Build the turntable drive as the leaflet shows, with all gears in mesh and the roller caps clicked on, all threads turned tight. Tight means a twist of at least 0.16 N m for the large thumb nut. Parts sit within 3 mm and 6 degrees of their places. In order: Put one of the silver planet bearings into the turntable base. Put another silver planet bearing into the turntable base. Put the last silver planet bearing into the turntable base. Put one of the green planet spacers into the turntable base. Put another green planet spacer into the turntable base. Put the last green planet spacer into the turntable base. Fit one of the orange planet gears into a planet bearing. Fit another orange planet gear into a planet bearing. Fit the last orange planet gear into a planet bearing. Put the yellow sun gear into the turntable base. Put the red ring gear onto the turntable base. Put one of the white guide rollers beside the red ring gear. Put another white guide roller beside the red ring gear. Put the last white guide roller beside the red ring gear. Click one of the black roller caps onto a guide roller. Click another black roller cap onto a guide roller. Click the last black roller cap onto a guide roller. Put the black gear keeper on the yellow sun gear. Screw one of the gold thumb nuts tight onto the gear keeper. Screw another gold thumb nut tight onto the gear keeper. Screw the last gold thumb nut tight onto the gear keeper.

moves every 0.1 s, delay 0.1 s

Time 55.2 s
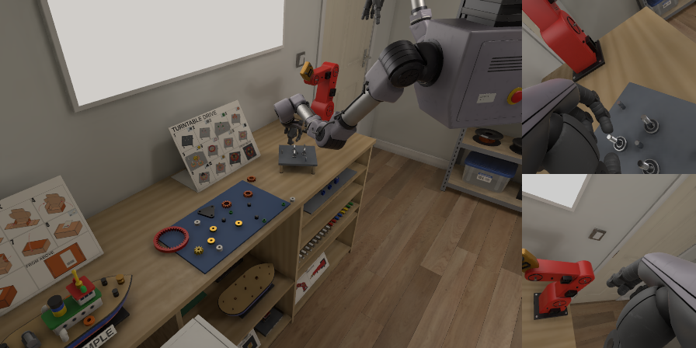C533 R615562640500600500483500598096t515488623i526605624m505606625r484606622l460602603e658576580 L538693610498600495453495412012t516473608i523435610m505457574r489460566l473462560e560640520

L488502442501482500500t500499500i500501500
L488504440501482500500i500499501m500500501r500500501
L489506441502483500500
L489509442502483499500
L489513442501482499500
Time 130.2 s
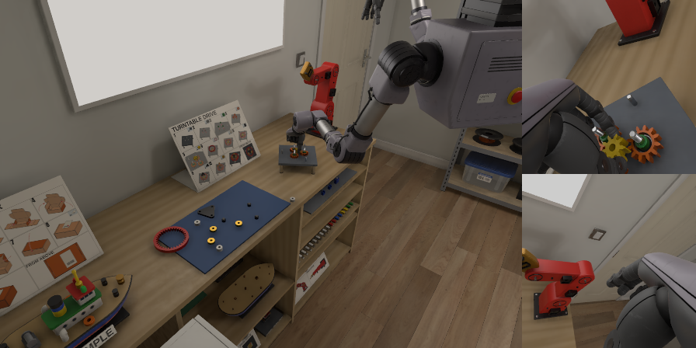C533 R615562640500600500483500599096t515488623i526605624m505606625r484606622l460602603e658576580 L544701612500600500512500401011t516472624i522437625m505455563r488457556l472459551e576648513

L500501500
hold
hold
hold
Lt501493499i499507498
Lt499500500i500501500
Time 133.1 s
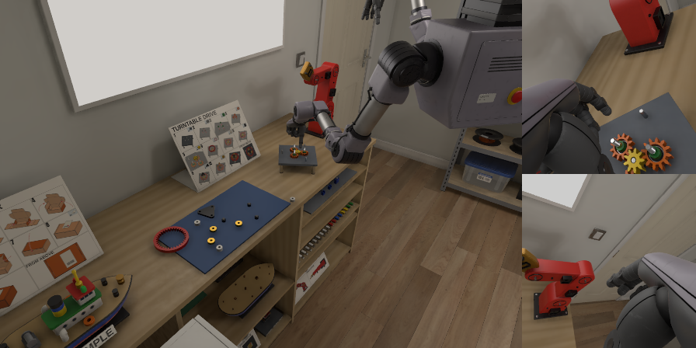C533 R615562640500600500483500599096t515488623i526605624m505606625r484606622l460602603e658576580 L544690612500600500511500401087t514512623i526391619m505429610r488450597l473462579e574648513

Li501491493m500473491r496457491l486435481
Lt500505495m500492495r498484492
Lr499491494
L496500495500498500500t500496503i500503504m500503504r500501503l500502503
L490501486500495500500i499506506r500504504l501504506
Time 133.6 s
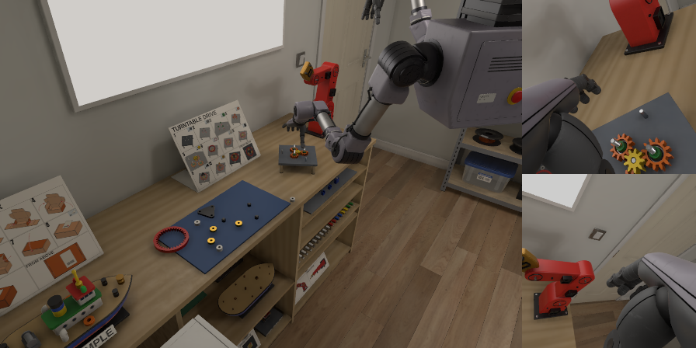C533 R615562640500600500483500599096t515488623i526605624m505606625r484606622l460602603e658576580 L544690612500600500511500401096t515537607i529368605m505368606r481370604l455376583e574648513

L481503473500492500500t500495504i499505505m500505505l501503504
L472504462500488500500t500496504i499506505m500506505r500505504l501504505
L465504453500485500500t500499500i500502501m500501500
L463503449500484500500t500496502i500503502m500501500
L463503449500484500500t500498501m500501500
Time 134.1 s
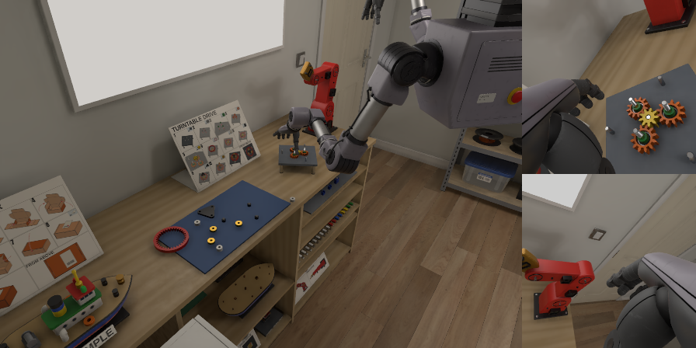C533 R615562640500600500483500598096t515488623i526605624m505606625r484606622l460602603e658576580 L532691596500600500529500404096t515531612i528376612m505374613r482376610l457381590e565648496

L462503447500483500500t500495504i500503502m500503502
L463504448500484500500t500492505i500504502m500503502
L463506449500484500500t499490506i500506503m500503502
L462508449500483501500t500504499i500499500m500500501
L462509448500483501500
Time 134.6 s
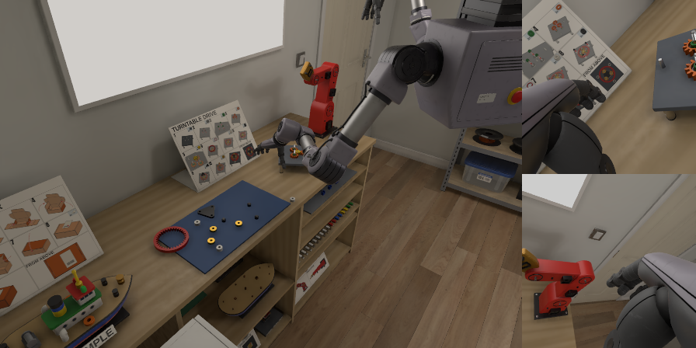C533 R615562640500600500483500598096t515488623i526605624m505606625r484606622l460602603e658576580 L512693568500600500557500418096t515523617i528381615m505377614r482377611l457382591e547636469

L463509449500484500500t500508496
L462509448500483500500
L463509449500483500500
L463509448500483500500
L463508449500484500500
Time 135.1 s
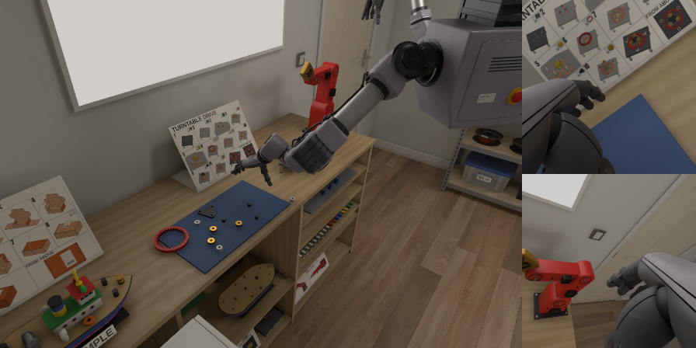C533 R615562640500600500483500599096t515488623i526605624m505606625r484606622l460602603e658576580 L491698540499600500579501439096t515530614i528378614m505376614r482377611l457382591e532615454

L462509447500483500500
L463509449500483500500
L463509449500483500500
L461509448500483501500
L462509447500483501500
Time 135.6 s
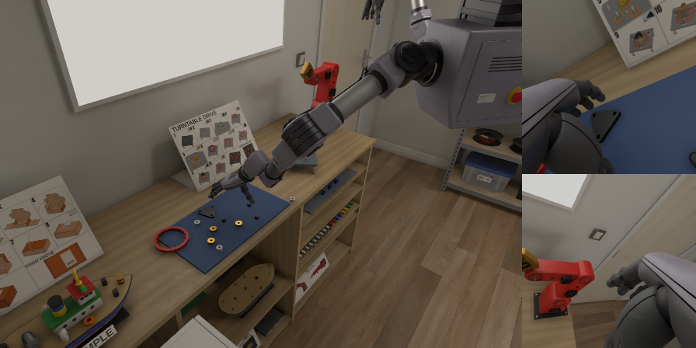C533 R615562640500600500483500599096t515488623i526605624m505606625r484606622l460602603e658576580 L471703513499600500594501466096t515530614i528378614m505376614r482377611l457382591e526602450

L463509448500484501500
L465508451500485500500
L470507458500486500500
L478505470499490501500
L487504483499494501500
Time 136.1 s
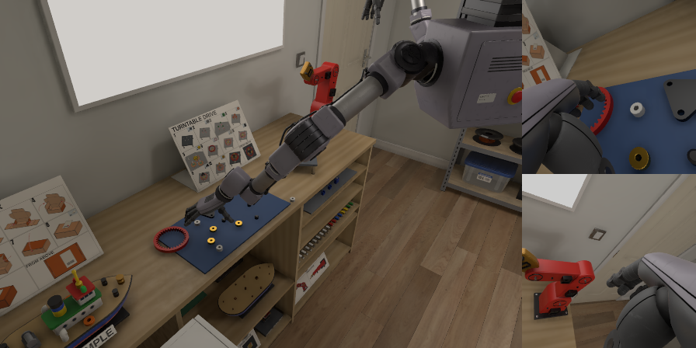C533 R615562640500600500483500599096t515488623i526605624m505606625r484606622l460602603e658576580 L452707486499600501600501495096t515530614i528378614m505376614r482377611l457382591e528605450

L495502494
hold
hold
hold
L500500500
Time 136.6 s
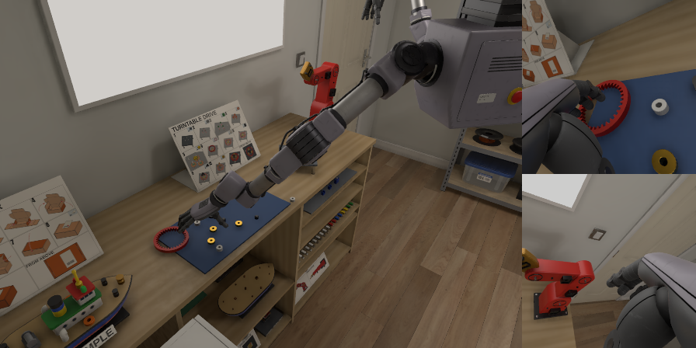C533 R615562640500600500483500599096t515488623i526605624m505606625r484606622l460602603e658576580 L448708482498600500600502500096t515530614i528378614m505376614r482377611l457382591e529608451

B499501500
B495505496
B486514489
B476525482
B467535476
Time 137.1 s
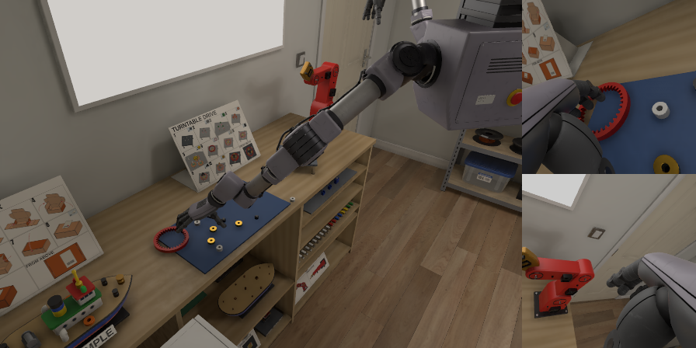C533 R616562637500600500485500599096t515488623i526605624m505606625r484606622l460602603e657576577 L445708482498600500600502498096t515530614i528378614m505376614r482377611l457382591e527608449

B462541472
B459544470
B458544469
B462540472
B467535475
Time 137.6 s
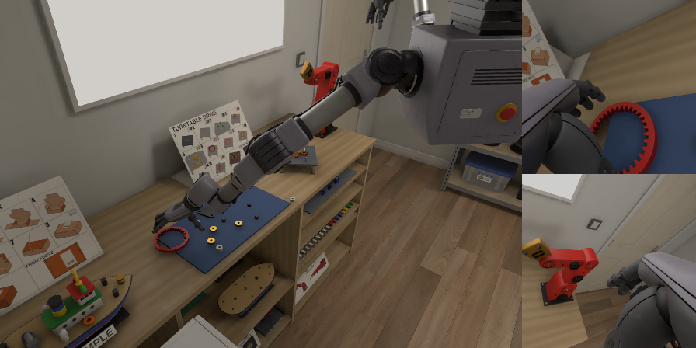C533 R612562615500600500495500600096t515488623i526605624m505606625r484606622l460602603e648576553 L426708480498600500599502487096t515530614i528378614m505376614r482377611l457382591e505608439

B475527481
B484516488
hold
hold
hold
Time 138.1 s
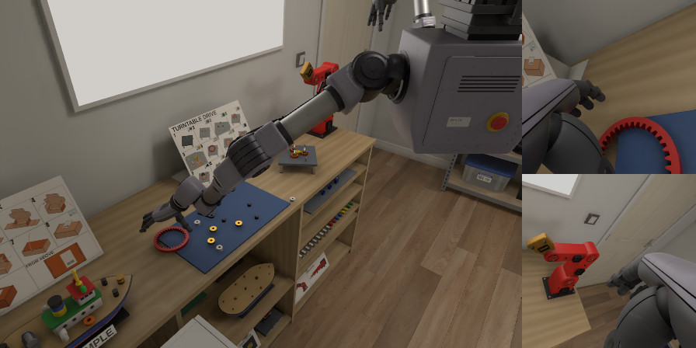C533 R610562606500600500500500600096t515488623i526605624m505606625r484606622l460602603e641576539 L418708480498600500598502482096t515530614i528378614m505376614r482377611l457382591e492608435

hold
hold
hold
L499511499
L500522499
L502524500
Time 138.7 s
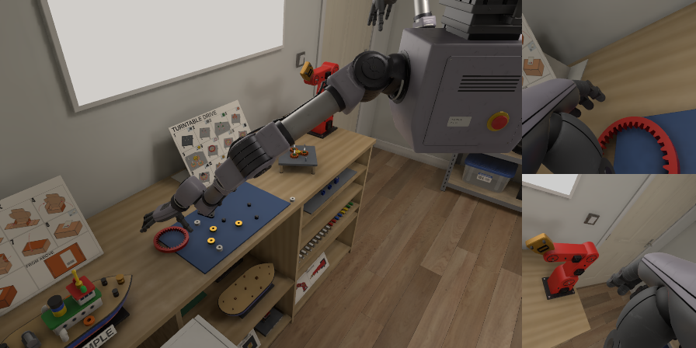C533 R610562606500600500500500600096t515488623i526605624m505606625r484606622l460602603e642576540 L418709480498600500598502482096t515530614i528378614m505376614r482377611l457382591e494610436

L500517500t500499501i500501500m500502501r500501501l500502502
L499512500t500497502i500502501m500501500
L500509500t500494504i500504502m500502501r501506504l501506505
L500505500t500497502i500502502m500502502r500503502l501503502
L500503500t500495502i499504504m500506505r501505504l501504504
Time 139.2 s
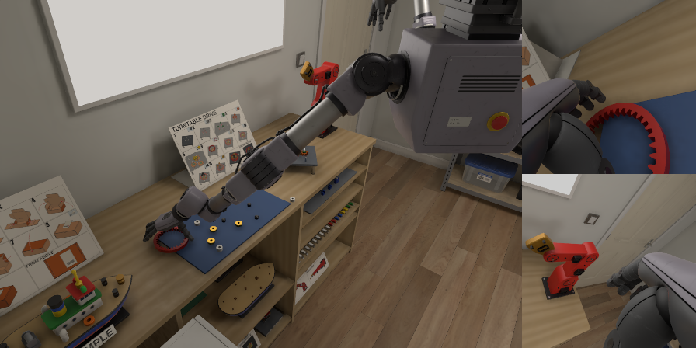C533 R611562606500600500500500600096t515488623i526605624m505606625r484606622l460602603e642576540 L418718480498600500598501482096t515527616i528380615m505378615r482379612l457385594e500622442

Lt500493502i499507505m500509506r501506504l501505504
Lt500491504i499510507m500511507r501509506l502508506
Lt500506497i499511506m500511506r501511506l502509507
Lt500504498i500502500m500500499r500504502l501503502
L501502500t500497502i500502500
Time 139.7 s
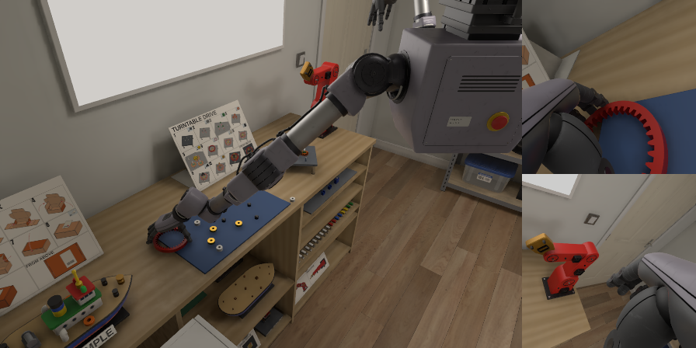C533 R611562606500600500500500600096t515488623i526605624m505606625r484606622l460602603e642576540 L418719480498600500598502482096t515523618i527387621m505387623r484390620l460395601e500622442

Lt500490505i500502500m500498498
Lt500490504i500504501m500501500
Lt500489504i500506502m500505502l500500501
L499498500t500483504i499512505m500509504r500504502l501503502
L499488500t500485504i499514506m500510504r501507502l501506504
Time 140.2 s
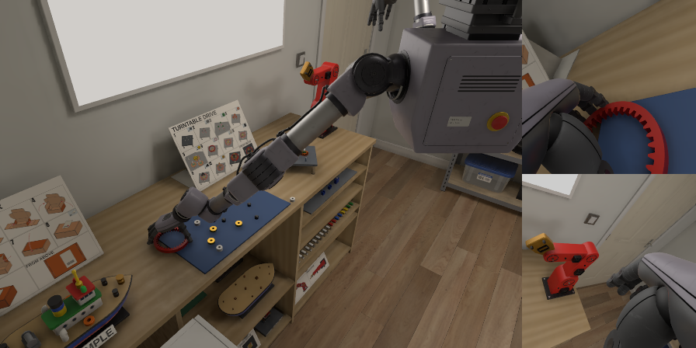C533 R611562606500600500500500600096t515488623i526605624m505606625r484606622l460602603e642576540 L418719480499600500598501482096t515522619i527388621m505387621r484391620l460395601e500622442

L501478502r501507501
L508472509500503500500r500501500
L518473519500506500500i499513505r500504501
L530481531500510499500
L539489541500513499500t499488503r500501500
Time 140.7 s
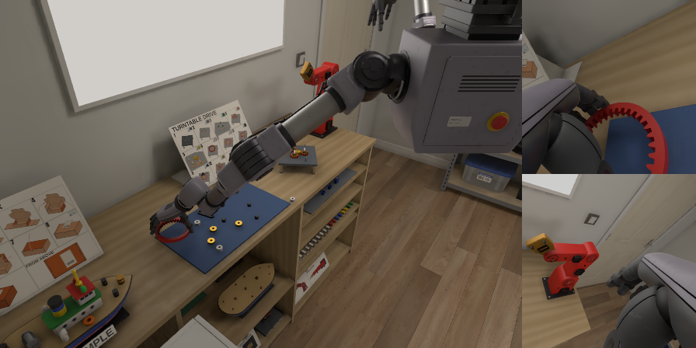C533 R611562606500600500500500600096t515488623i526605624m505606625r484606622l460602603e642576540 L422708484498600500598502478096t516520619i527388622m505387623r484392620l461401605e493609435

L543493545500514499500
L544492547500515499500
L544492548500515499500
L544492547500515499500
L544492546500515500500
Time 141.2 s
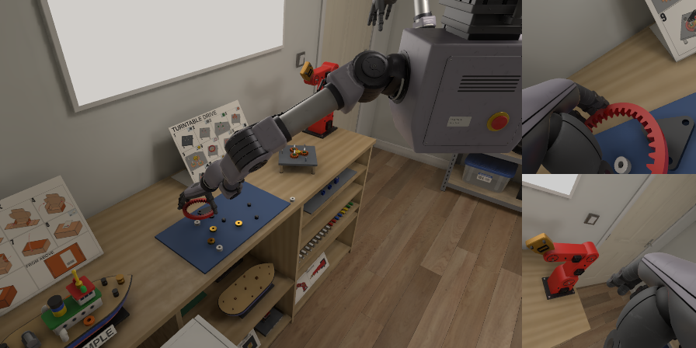C533 R611562606500600500500500600096t515488623i526605624m505606625r484606622l460602603e642576540 L444703507498600500589502454096t516520620i527387621m505387623r484392620l461401605e491605435

L544492546500515500500
L543493546501515499500
L543493547501515499500
L543493546500514500500
L544492547500515500500
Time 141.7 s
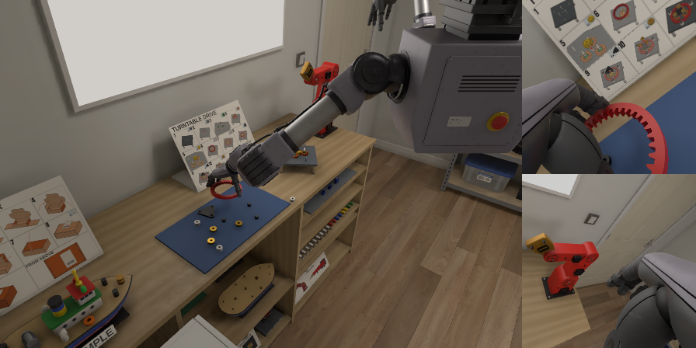C533 R611562606500600500500500600096t515488623i526605624m505606625r484606622l460602603e642576540 L468699532499600501573501431096t516520620i527387621m505387623r484392620l461401605e498619439

L543492546500515500500t498489503i499514505m500509502
L543492546500515500500
L544492546500514499500
L543492545500514500500
L544492547501515500500
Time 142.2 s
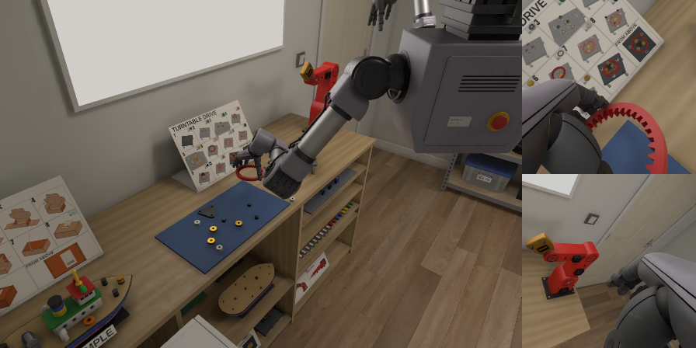C533 R611562606500600500500500600096t515488623i526605624m505606625r484606622l460602603e642576540 L492695556499600501552501415096t514520619i527387622m505387623r484391620l461401605e515638454

L543494546501515500500
L543495547500515500500t500490503i499515505r500502501
L544495547500515500500
L543496545500514500500
L543497546500514500500r500504501
